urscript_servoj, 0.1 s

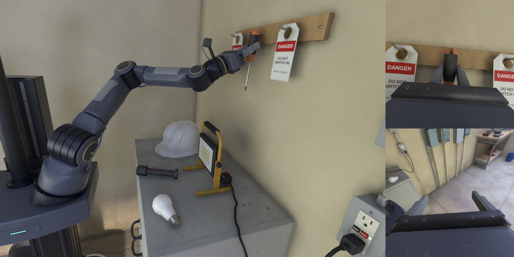R joints 23 -21 -14 116 46 72 77, 343 -279 1207, 63 65 -43, 73 -68 4, 110. L joints -27 -42 -64 90 -2 -51 115, 80 798 1411, 0 86 51, 100 0 0, 31. Torso joints 529. Camera 718 373 1361, -89 31 -34, 31 95 5
servoj([0.4031, -0.3626, -0.2364, 2.0208, 0.8022, 1.2587, 1.3509]) # right
rq_move(0) # right
servoj([-0.4717, -0.7262, -1.1137, 1.5761, -0.0283, -0.8841, 1.9992]) # left
rq_move(183) # left
set_torso([0.529])

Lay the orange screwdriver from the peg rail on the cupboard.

servoj([-0.4117, -0.7029, -1.0679, 1.6002, 0.0624, -0.8669, 1.9666]) # left
rq_move(254) # left
